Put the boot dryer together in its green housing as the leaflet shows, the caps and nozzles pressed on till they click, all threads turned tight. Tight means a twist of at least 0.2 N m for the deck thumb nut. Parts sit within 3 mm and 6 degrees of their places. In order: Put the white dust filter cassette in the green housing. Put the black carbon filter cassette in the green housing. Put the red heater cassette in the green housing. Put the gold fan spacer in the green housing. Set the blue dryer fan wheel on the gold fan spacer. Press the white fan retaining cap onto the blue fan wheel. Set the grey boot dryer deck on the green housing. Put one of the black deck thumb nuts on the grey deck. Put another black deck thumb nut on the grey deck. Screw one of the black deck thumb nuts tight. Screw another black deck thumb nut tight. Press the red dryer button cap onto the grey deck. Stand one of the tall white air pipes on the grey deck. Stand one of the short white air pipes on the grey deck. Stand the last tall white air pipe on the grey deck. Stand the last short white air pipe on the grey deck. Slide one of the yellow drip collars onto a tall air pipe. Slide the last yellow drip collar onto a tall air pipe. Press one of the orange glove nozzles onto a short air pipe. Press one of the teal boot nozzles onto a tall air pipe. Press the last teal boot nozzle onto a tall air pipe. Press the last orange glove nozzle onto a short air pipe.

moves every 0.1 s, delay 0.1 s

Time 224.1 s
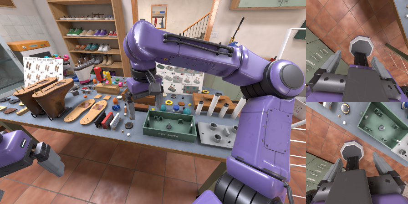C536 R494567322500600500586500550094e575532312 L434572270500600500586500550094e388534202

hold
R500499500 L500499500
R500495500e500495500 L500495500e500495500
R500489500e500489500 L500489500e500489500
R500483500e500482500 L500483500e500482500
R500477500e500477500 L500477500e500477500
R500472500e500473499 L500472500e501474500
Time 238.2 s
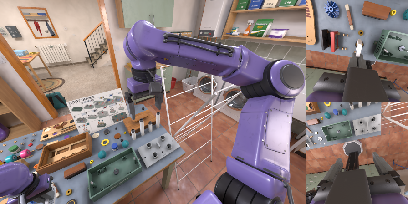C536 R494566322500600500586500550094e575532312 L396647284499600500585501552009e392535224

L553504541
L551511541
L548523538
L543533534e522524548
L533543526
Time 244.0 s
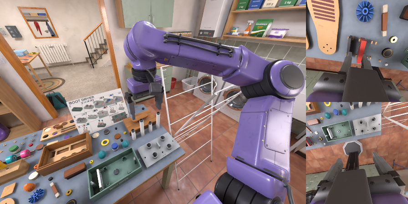C536 R494567322500600500586500550094e575532312 L362665260501600500586499552032e378551203

L491513493
hold
hold
L500500501
hold
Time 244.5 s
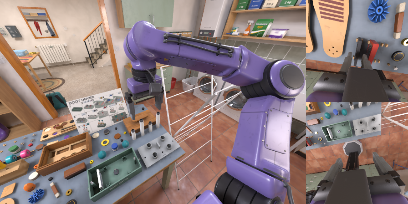C536 R494567322500600500586500550094e575532312 L356671256500600500586500552032e376555202

hold
L501510500
L502519499
L502524498
L502522499
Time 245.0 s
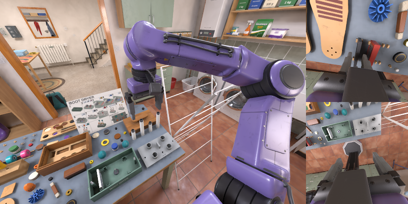C536 R494567322500600500586500550094e575532312 L357675256500600500585500552032e375557205

L501515499
hold
hold
L501500500501500500468
hold
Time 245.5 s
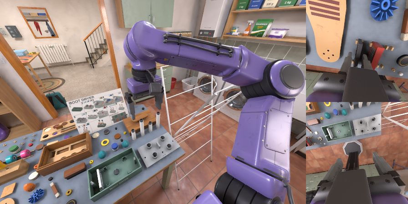C536 R494567322500600500586500550094e575532312 L357679256500600500585500552032e375559206

hold
hold
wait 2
L500489500e501496493
L500477501e503489487
L503462503e507480484
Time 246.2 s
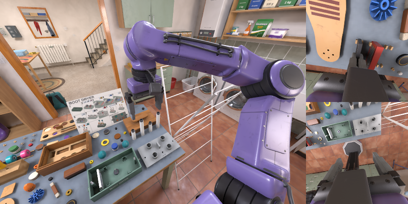C536 R494567322500600500586500550094e575532312 L357676256500600501585500552009e375557204

L509455506e510475486
L522455515e512471496
L534459524e514470509
L545468532e514473521
L550475536e515476529
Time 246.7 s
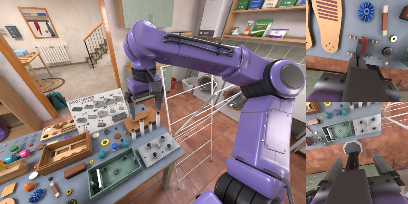C536 R494566323500600500586500550094e575532312 L365660262500600501585500552009e379548202

L553481538e515480533
L553484538e516484537
L554487538e518486539
L555489538e520488540
L555491539e522490541
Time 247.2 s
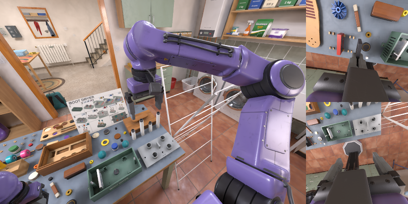C536 R494567322500600500586500550094e575532312 L386653277500600500585500552009e386539216

L555493540e523493542
L555495540e525496542
L555497540e526499542
L555501539e528503543
L554506540e529508543
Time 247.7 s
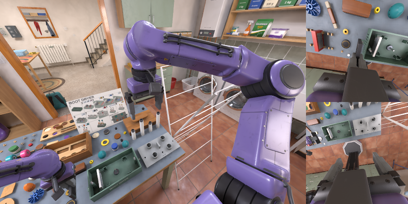C536 R494567322500600500586500550094e575532312 L409650294500600500585500552009e396536233

L553515538e530514545
L549523536e530521545
L540533529e526526541
L529539522e521529535
L517536513e513526525
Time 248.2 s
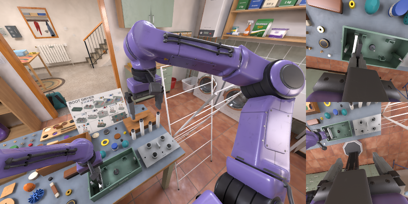C536 R494566322500600500586500550094e575532312 L430659308500600500585500552009e408542252

L508528506
L502517502
hold
hold
hold
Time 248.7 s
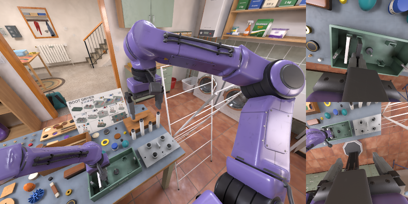C536 R494566322500600500586500550094e575532312 L433668311500600500585499552009e412549259

hold
L499501500
L499503500
L499506500
L499507500
L500507500
L500507500
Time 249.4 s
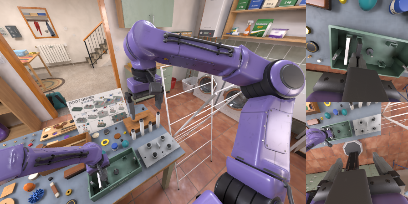C536 R494566322500600500586500550094e575532312 L433669311500600500586499552009e412551260

L500507499
L499507499
L500507500
L500507500
L500507500
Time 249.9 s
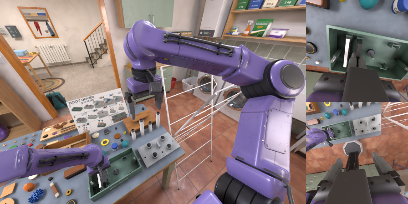C536 R494566322500600500586500550094e575532312 L433672310500600500586500552009e413552261

L500507500
L500507500
L500507500
L500507500
L500507500
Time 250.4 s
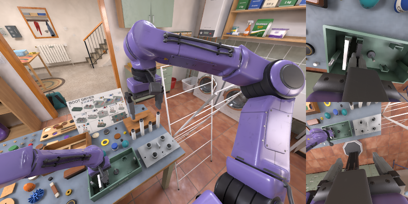C536 R494566322500600500586500550094e575532312 L433676311500600500585499552009e413555262

L500506500
hold
hold
hold
hold
L500500499500500500510
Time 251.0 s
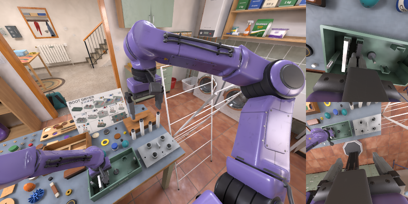C536 R494566322500600500586500550094e575532312 L433677311500600500585499552009e413556263

L500497499500500500509
L500487500
L499475499e495483490
L493461495e490474482
L486454489e484468474
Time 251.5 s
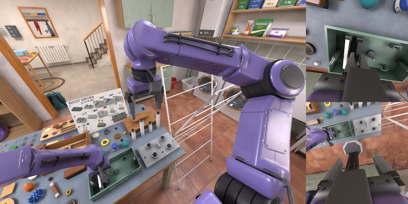C536 R494566322500600500586500550094e575532312 L432671310500600500586500552018e412551260

L472460479e478470468
L459474470e472477464
L450490463e469486464
L447499461499500500522e468492465
L446504460e469497465
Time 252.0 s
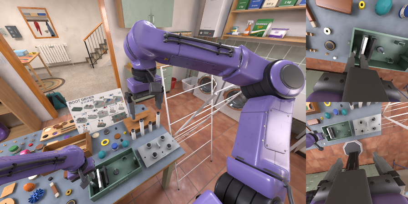C536 R494566322500600500586500550094e575532312 L416660299500600501586499552023e401542246

L446505460e470499464
L446506460e471502462
L446505460e473503461
L446506460e474505459
L446506460e476507458
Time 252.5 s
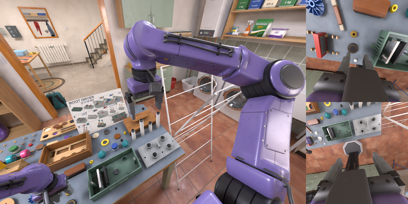C536 R494567322500600500586500550094e575532312 L396662284500600500586499552040e391542233

L447506460e478509457
L447506461
L451509463
L457513468
L469516477
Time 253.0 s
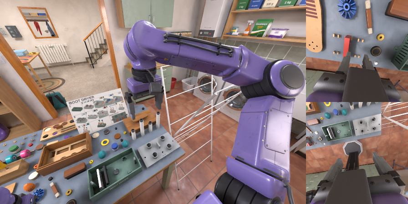C536 R494566322500600500586500550094e575532312 L372666267500600500586499552040e381547213

L481516486
L490512493
hold
hold
hold
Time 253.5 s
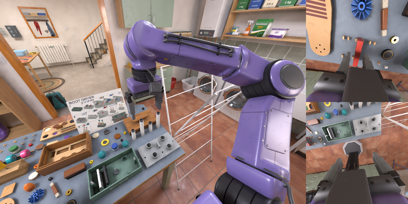C536 R494566322500600500586500550094e575532312 L367670263500600500585500552040e379550211

hold
L501509500e497507502
L502519500
L503525500
L502523500
L501514500
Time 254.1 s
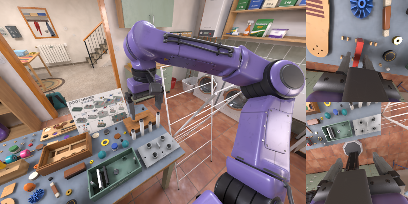C536 R494567322500600500586500550094e575532312 L367675263500600500586500552040e378553213

L501507500
hold
L501500499500500500460
hold
L500500500
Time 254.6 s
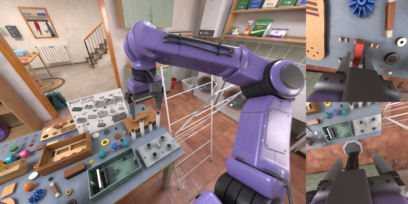C536 R494567322500600500586500550094e575532312 L368679263500600500585500552018e377555216

hold
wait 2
L500488500
L500476500
L502459501e507476479
L507450504e510472478
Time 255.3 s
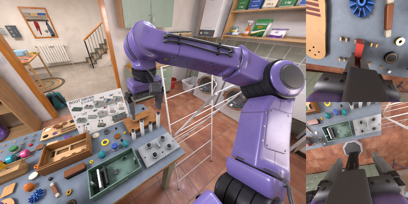C536 R494567322500600500586500550094e575532312 L368676263500600500585500552017e378553214

L518447511e513470485
L530450520e517470498
L542460529e519472514
L550470535e520477526
L554481539e520482535
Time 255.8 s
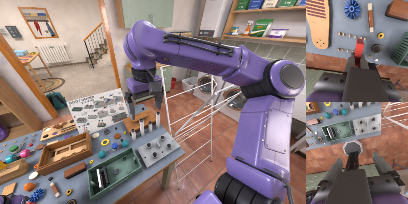C536 R494566323500600500586500550094e575532312 L376656268500600500585500552017e384541210

L556488540e521487540
L557493540e523491543
L558497540e525494545
L559500540e526498545
L559502540e528501545
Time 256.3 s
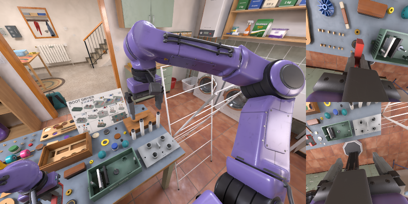C536 R494566322500600500586500550094e575532312 L399651284500600499585501552017e393535227

L558504541e530505545
L558506541e531508544
L558507541e533511542
L558508540e534514540
L557510540e535517539
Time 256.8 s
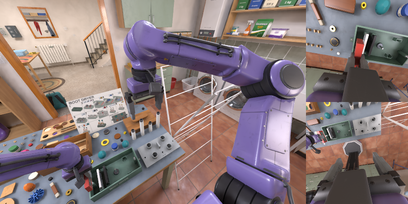C536 R494566322500600500586500550094e575532312 L423652301500600499585501552017e406537246

L557511540e536521537
L556514541e537525536
L555518539501501500500e537530534
L550523536
L543526531
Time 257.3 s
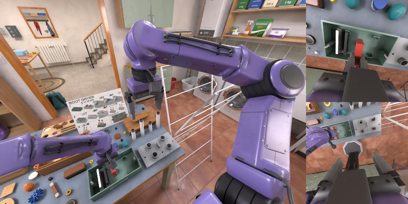C536 R494566322500600500586500550094e575532312 L446657317500600499586501552017e421546261

L530526522
L517523514
L507515506
hold
hold
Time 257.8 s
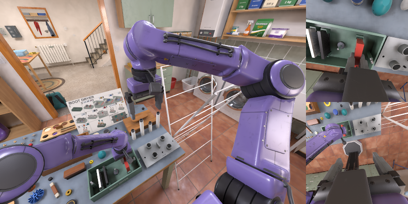C536 R494567322500600500586500550094e575532312 L459667326500600499586500551017e431557269

hold
hold
L500500501
L499502501
L499505500
L499506500
